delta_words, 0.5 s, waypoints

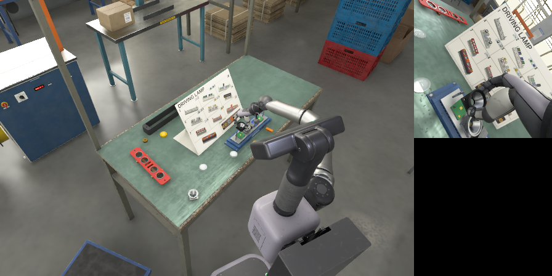R 189 984 1006, 0 100 0, -88 0 47, 38, tips 13 12 104, 19 62 105, 6 63 105, -8 36 46. Base. Camera 1915, 1 74 68, 100 -1 0

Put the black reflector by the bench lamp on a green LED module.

R right 3 down 48 away 11 tipaway 1 ccw 5 close 15t502528492i499486497m499486496r500500500 B500500500
